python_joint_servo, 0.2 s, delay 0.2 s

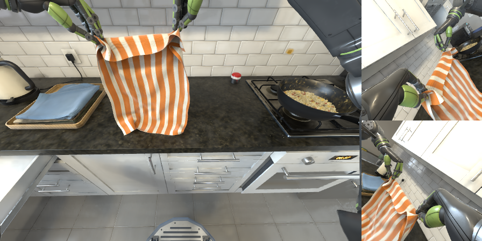R joints 110 31 -66 93 83 -60 26, 519 7 1293, 36 36 -86, 60 62 51, 0, tips 12 43 123, 22 48 125, 4 47 125, -12 46 121, -28 49 109. L joints 98 59 -52 91 106 -68 -7, 516 231 1269, 35 -36 -86, -60 62 -50, 0, tips 16 -37 125, 22 -51 126, 9 -51 126, -12 -47 122, -28 -50 110. Torso joints 384. Base. Head 0 45. Camera 104 1 1355, 71 0 -71, 0 -100 0
right.servo_j([1.923, 0.537, -1.149, 1.620, 1.455, -1.051, 0.453])
right.gripper.move(0.000)
right.move_thumb(0.012, 0.043, 0.123)
right.move_index(0.022, 0.048, 0.125)
right.move_middle(0.004, 0.047, 0.125)
right.move_ring(-0.012, 0.046, 0.121)
right.move_little(-0.028, 0.049, 0.109)
left.servo_j([1.709, 1.025, -0.905, 1.590, 1.846, -1.185, -0.126])
left.gripper.move(0.000)
left.move_thumb(0.016, -0.037, 0.125)
left.move_index(0.022, -0.051, 0.126)
left.move_middle(0.009, -0.051, 0.126)
left.move_ring(-0.012, -0.047, 0.122)
left.move_little(-0.028, -0.050, 0.110)
torso.move(0.384)
base.move(0.000, 0.000, 0.000)
head.move(-0.001, 0.785)

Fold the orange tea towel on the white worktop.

right.servo_j([1.878, 0.527, -1.169, 1.558, 1.474, -0.986, 0.361])
right.move_thumb(0.019, 0.073, 0.107)
right.move_index(0.019, 0.029, 0.115)
right.move_middle(0.005, 0.039, 0.119)
right.move_little(-0.027, 0.049, 0.109)
left.servo_j([1.667, 0.981, -0.909, 1.513, 1.846, -1.164, -0.206])
left.move_thumb(0.019, -0.075, 0.106)
left.move_index(0.018, -0.029, 0.115)
left.move_middle(0.005, -0.039, 0.120)
left.move_little(-0.028, -0.049, 0.110)
head.move(0.000, 0.785)
